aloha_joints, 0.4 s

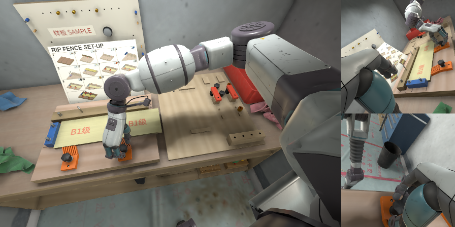R joints 93 36 -99 113 108 -60 -66, 454 21 85, 0 0 -100, -67 74 1, 35, tips 22 30 153, 33 85 155, 9 85 155. L joints 85 77 -74 79 144 -74 -87, 636 510 242, 9 -33 -94, -22 91 -34, 119, tips 21 14 152, 30 -130 154, 6 -130 154. Torso joints 527. Base. Head -27 54. Camera 145 -36 652, 53 -27 -81, -46 -89 0
[1.475, 1.344, -1.292, 1.376, 2.510, -1.294, -1.517, 1.00, 0.021, 0.014, 0.152, 0.030, -0.130, 0.154, 0.006, -0.130, 0.154, 1.618, 0.635, -1.724, 1.969, 1.880, -1.041, -1.146, 0.29, 0.022, 0.030, 0.153, 0.033, 0.085, 0.155, 0.009, 0.085, 0.155, 0.527, 0.000, 0.000, 0.000, -0.478, 0.937]

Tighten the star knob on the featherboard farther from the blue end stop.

[1.475, 1.345, -1.292, 1.378, 2.509, -1.292, -1.516, 1.00, 0.021, 0.014, 0.152, 0.030, -0.130, 0.154, 0.006, -0.130, 0.154, 1.613, 0.551, -1.706, 1.891, 1.953, -1.247, -1.429, 0.18, 0.022, 0.039, 0.153, 0.033, 0.078, 0.155, 0.009, 0.081, 0.154, 0.527, 0.000, 0.000, 0.000, -0.477, 0.937]
